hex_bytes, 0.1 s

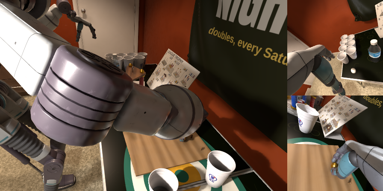R 213 584 616, 0 100 2, 39 -2 92, 19, tips 21 38 153, 33 76 154, 9 78 154. L -417 340 1364, 1 100 2, -69 3 -72, 119, tips 21 14 152, 30 -130 154, 6 -130 154. Base. Camera 624, 2 52 86, 100 -5 0

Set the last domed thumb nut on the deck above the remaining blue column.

8388216F68007FF7F2F88800800800800800800800800800800800800800800800000800800800800800800800800800800800800
